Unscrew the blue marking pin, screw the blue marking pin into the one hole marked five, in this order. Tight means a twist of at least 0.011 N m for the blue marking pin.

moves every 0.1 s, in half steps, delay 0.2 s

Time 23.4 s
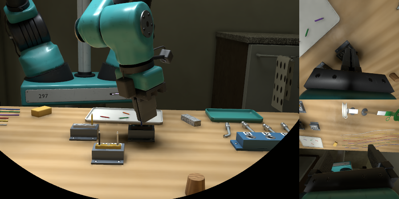C514 R404484406500600501404500473094 L500552414520597517566500425002

L502500498500528500507
L504500496500554500500
L505500491500574500500
L503498490500584500500
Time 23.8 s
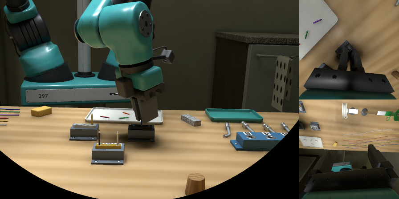C514 R404484406500600501404500473094 L500552414522597514554500416008

L503500490500586500500
L501500488500586500500
L501500488502586500500
L497500488502586500500
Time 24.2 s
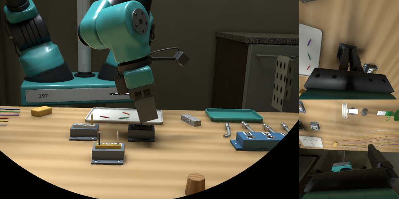C514 R404484406500600501404500473094 L500552412526597500503500400008

L497500488500584500500
L495498490500586502500
L493500493500584502500
L491500493500584500500
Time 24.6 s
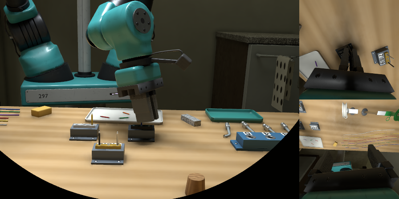C514 R404484406500600501404500473094 L500552409520597483434500425008

L489500495502582500500
L490500497502576500500
L490500497500572500500
L490500499500568500500
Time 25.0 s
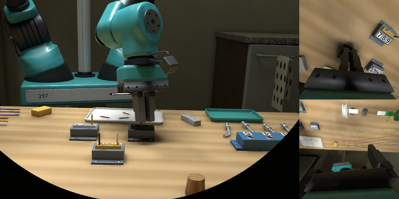C514 R404484406500600501404500473094 L498552408508597476404500470008

L490500501500568500500
L490500503500570500500
L492500503502570500500
L492500505502570500500
